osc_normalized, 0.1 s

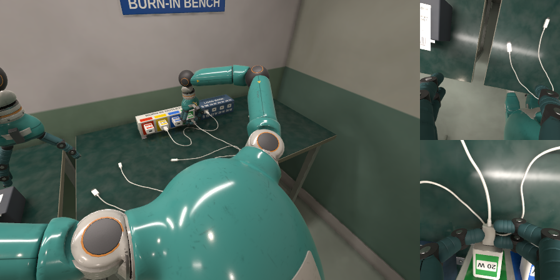R 559 -273 49, -2 -8 -100, 5 99 -8, 10, tips 0 -15 129, 12 13 130, -12 11 130. L 390 301 224, -1 0 -100, 0 -100 0, 126, tips 0 75 145, 12 -74 147, -12 -74 147. Base. Camera -158 182 600, 62 -49 -62, -61 -79 2

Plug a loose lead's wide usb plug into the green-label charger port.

[0.016, -0.001, 0.000, 0.000, 0.000, 0.000, 1.00, 0.000, 0.000, 0.000, 0.000, 0.000, 0.000, 0.000, 0.000, 0.000, 0.000, 0.000, 0.000, 0.000, 0.000, 0.000, -1.00, 0.000, 0.000, 0.000, 0.000, 0.000, 0.000, 0.000, 0.000, 0.000, 0.000, 0.000, 0.000]
